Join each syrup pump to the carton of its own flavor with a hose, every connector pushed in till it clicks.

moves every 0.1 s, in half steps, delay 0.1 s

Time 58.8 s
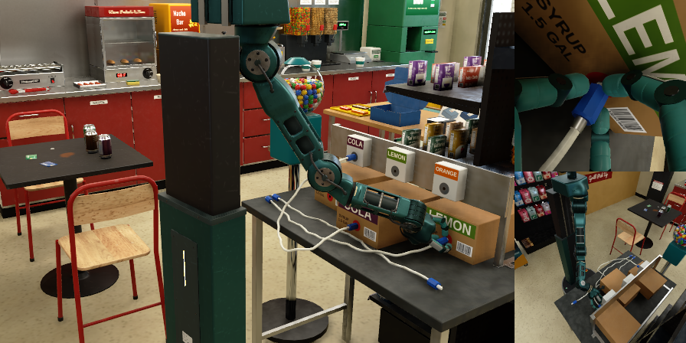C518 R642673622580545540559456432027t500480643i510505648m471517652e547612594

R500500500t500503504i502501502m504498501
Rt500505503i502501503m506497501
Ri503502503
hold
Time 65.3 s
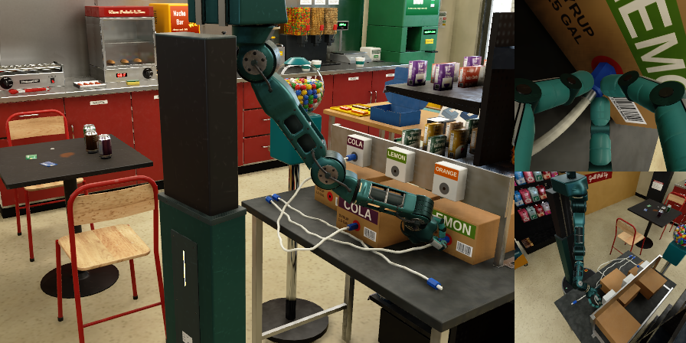C518 R639672618572552545568458440011t500484652i508505650m486508651e549610592

R496500500m507496498
hold
hold
hold
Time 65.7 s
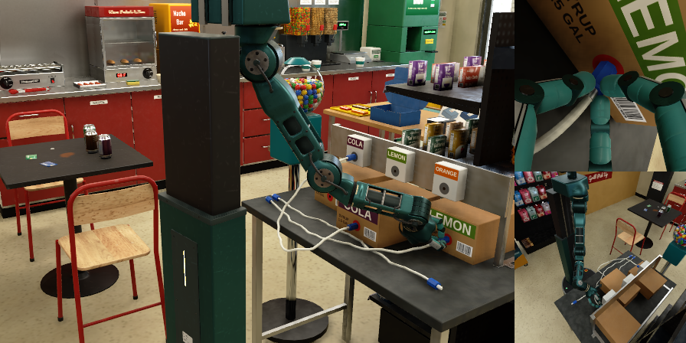C518 R638672618573551545567457440010t500486651i508505650m486508651e546612592

hold
Rt500490500i506503503m491505500
Rt500483499m490506498
Rt500486497
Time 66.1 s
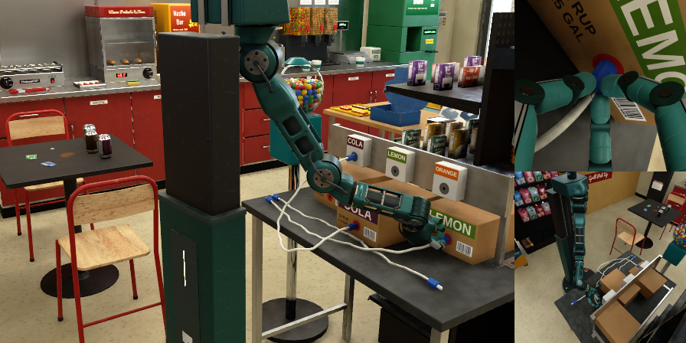C518 R638672618574551545567456440010t500486651i508505650m487508651e546612592

Rt500489500m490506500
Rt500498502m496503502
Rt500501503m499501502
Rm501499502
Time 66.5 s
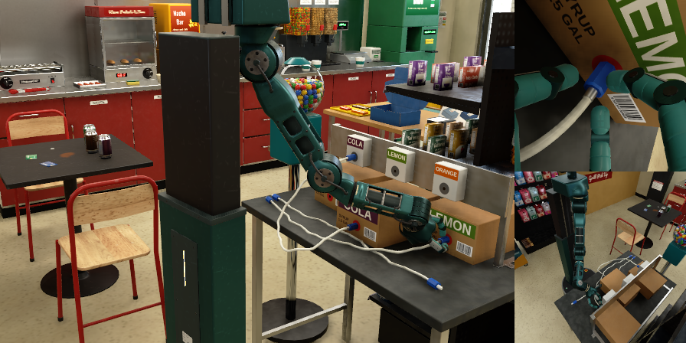C518 R638672618574550545567456440033t500470651i513508652m475514651e546612592

hold
hold
hold
R494492496i511506500
R486484491t500494500i516509500m495503500
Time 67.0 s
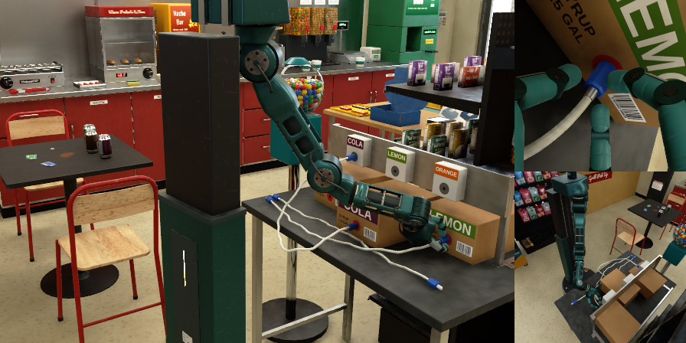C518 R638672618574550545567457440031t500472652i513508652m476514652e546612592

R479476489t500491500i517510500m493504500
R475466487m493504500
R465448488502498500500
R454432492
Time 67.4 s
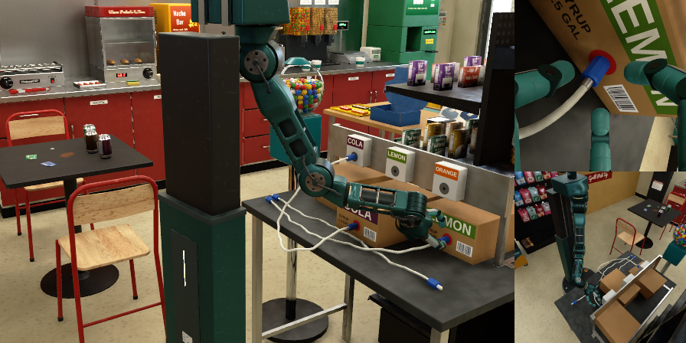C518 R634667615574551545567457440052t500465652i529517652m470517653e540616592

R444418503504494500500
R437410519506492500500
R430416536506490500500
R423428552506490498500
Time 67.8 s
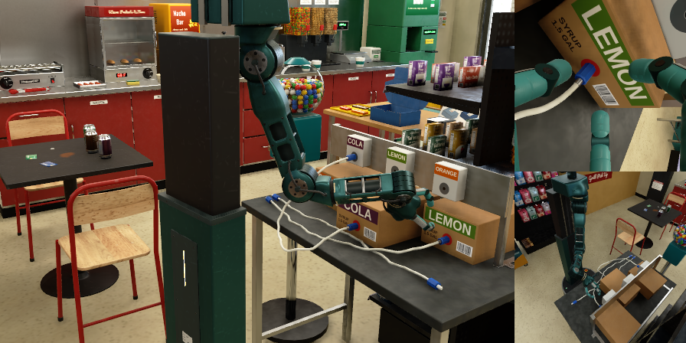C518 R622649616572550549569458441056t500464652i532518652m469518653e529620593

R414448566504488498500
R410468573502486498500
R408484577500484498500
R406494577500482498500
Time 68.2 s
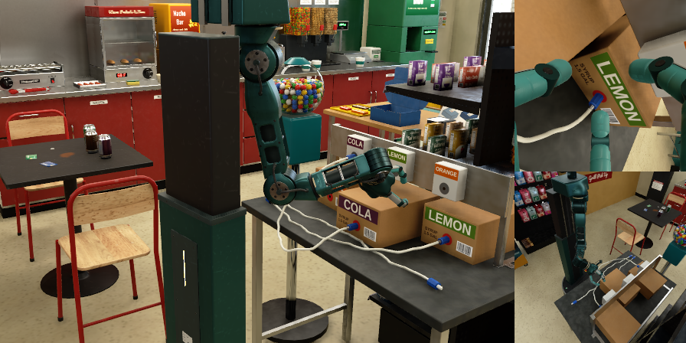C518 R604638629568549555573459446056t500464652i532518652m469518653e516623598

R406500577498480500500
R408504575498478502500
R408506573498476502500
R406508573496476504500
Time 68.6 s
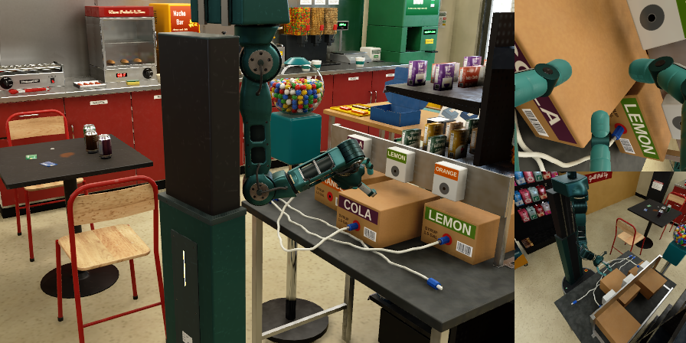C518 R586637644561549562579458456056t500464652i532518652m469518653e501624600

R406510571496474504500
R406510571496474504500
R404512571496474504500
R404516569498474504500
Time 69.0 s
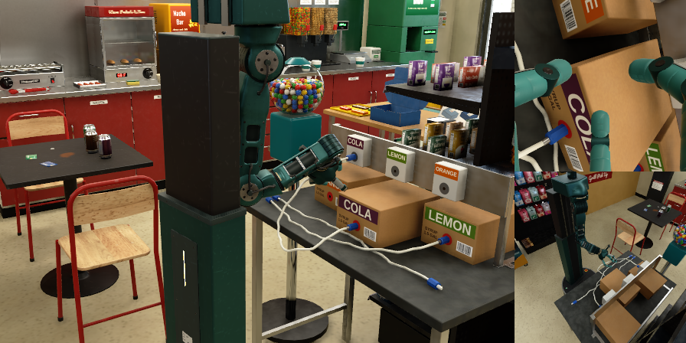C518 R562639662546553571587459474056t500464652i532518652m469518653e492624596

R404518569498472502500
R404520569498472502500
R404526567500474502500
R405534565502476502500
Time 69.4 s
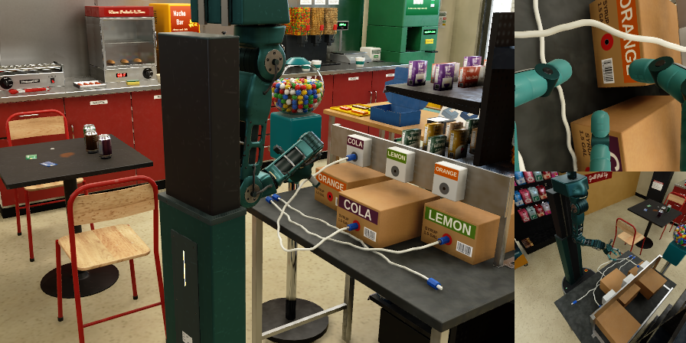C518 R543642676533556576591459490056t500464652i532518652m469518653e491623590

R407542563502476500500
R413550562502476500500
R429560556502478500500
R445564551502482498500
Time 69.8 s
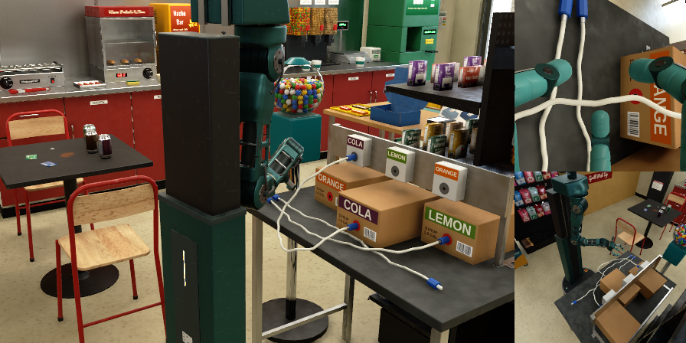C518 R520652691518555581591459508056t500464652i532518652m469518653e497623587

R464554540502488498500
R478538529502492500500
R491520514
R498506504500498500500
